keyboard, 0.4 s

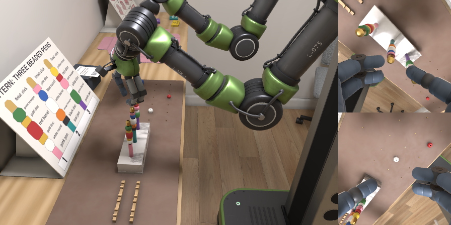R -92 462 974, 0 100 0, 80 0 60, 45, tips 0 -31 129, 12 30 131, -12 30 131. L -115 464 736, 0 100 0, -59 0 81, 28, tips 0 24 130, 12 -21 131, -12 -21 131. Base. Camera 666, 0 57 82, 100 0 0

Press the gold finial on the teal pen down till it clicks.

L> a5 r5 s100 q11 z17 thumb 0 5 1 index 0 -1 1
